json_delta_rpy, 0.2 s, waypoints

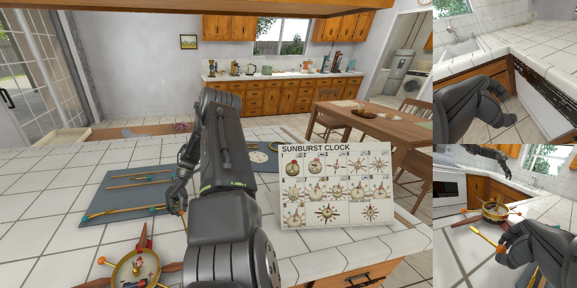R 271 -500 69, -29 32 -90, 68 74 4, 15, tips 12 26 104, 21 53 105, 5 53 105, -8 34 49, -17 32 45. L 601 181 115, 6 -48 -88, -95 -30 10, 32, tips 13 -17 105, 20 -61 105, 5 -62 105, -8 -34 55, -18 -33 50. Base. Head -80 29. Camera 70 -91 575, 16 -86 -48, -98 -18 0

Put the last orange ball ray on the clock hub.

{"right": {"position": {"x": 13.8, "y": 7.6, "z": 0.0}, "rotation": {"roll": 1.0, "pitch": 0.4, "yaw": -19.0}, "grip": 0.01, "thumb": {"thumb_x": 1.1, "thumb_y": 12.7, "thumb_z": -4.2}, "index": {"index_x": -1.4, "index_y": -5.4, "index_z": -1.8}, "middle": {"middle_x": 0.0, "middle_y": -6.7, "middle_z": -2.7}, "ring": {"ring_x": -0.2, "ring_y": -0.7, "ring_z": -0.1}, "little": {"little_x": -0.2, "little_y": 0.9, "little_z": -0.2}}, "left": {"position": {"x": -0.1, "y": 0.6, "z": 0.0}, "rotation": {"roll": 0.4, "pitch": -0.2, "yaw": -0.5}, "thumb": {"thumb_x": -0.7, "thumb_y": 0.8, "thumb_z": 0.0}, "index": {"index_x": 0.0, "index_y": 0.5, "index_z": -0.1}, "middle": {"middle_x": 0.0, "middle_y": -0.1, "middle_z": 0.0}, "ring": {"ring_x": 0.0, "ring_y": 0.0, "ring_z": 0.1}, "little": {"little_x": 0.3, "little_y": -0.3, "little_z": -0.9}}, "base": {"forward": 0.1, "left": 0.2, "turn_left": 0.0}, "head": {"pan": 0.5, "tilt": 0.0}}
